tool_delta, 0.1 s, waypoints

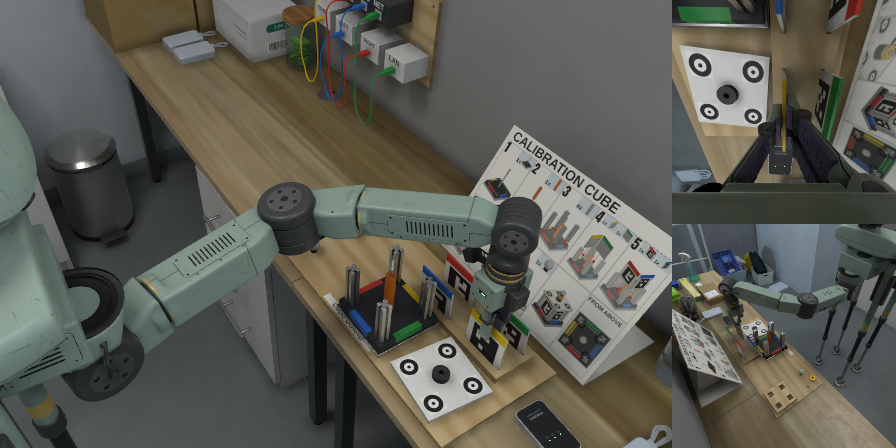R 277 891 690, 0 100 0, 84 0 54, 3. Base. Camera 985, 1 68 73, 100 -1 0

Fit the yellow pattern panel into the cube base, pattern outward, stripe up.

R500500489500500501497 B500500500
